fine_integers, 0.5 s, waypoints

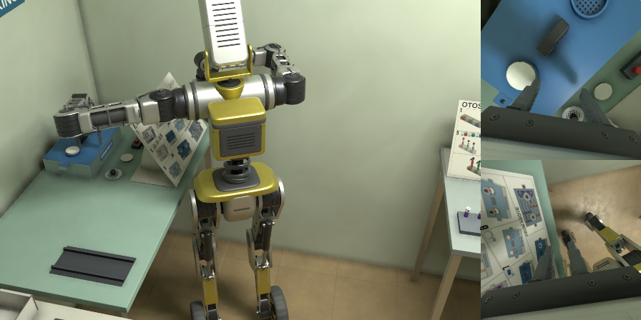R 301 40 1021, 0 0 -100, -40 -92 0, 26. L 328 509 924, 16 2 -99, 6 -100 -1, 70. Base. Camera -1438 293 2105, 78 -17 -61, -23 -97 -1
30057,3985,102123,30743,-6451,-25,2575,32814,50918,92367,-31184,-994,-2524,6966,0,0,0

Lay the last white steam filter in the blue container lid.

30052,3988,102127,30747,-6450,-24,2575,32554,39093,90360,-31406,-999,-218,6966,-6,2,3
